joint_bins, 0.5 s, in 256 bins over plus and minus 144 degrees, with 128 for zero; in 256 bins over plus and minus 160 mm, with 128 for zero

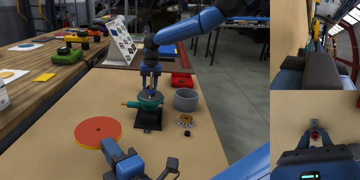R joints 6 33 33 0 -66 -117, 582 -265 19, 0 0 -100, -93 -37 0, 41. L joints 29 9 39 107 -72 -45, 523 230 95, 80 -59 0, 0 0 100, 10. Torso joints 845. Base. Camera 336 523 416, 34 -83 -44, -92 -39 1

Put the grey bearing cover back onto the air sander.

128 122 147 128 115 128 84 128 128 128 128 128 128 0 128 128 128 128
